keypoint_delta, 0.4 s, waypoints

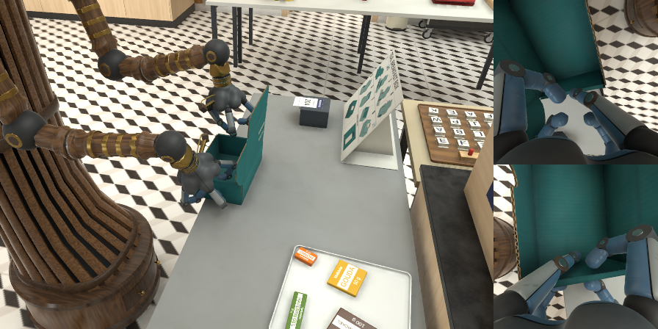R -95 820 949, 35 86 37, 50 17 -85, 13, tips 0 2 178, 34 0 132, 0 34 132, -34 0 132. L -50 745 1163, 15 98 -9, -98 14 -15, 9, tips 0 -5 175, 34 0 132, -1 -34 132, -34 0 132. Base. Camera 841, 0 60 80, 100 0 0

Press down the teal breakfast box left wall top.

R499510499492497514505502492t500486507i500499500m500500500r500500500 L500481511500502496515496490t500506504i500500500m501500501r500499500 B500500500
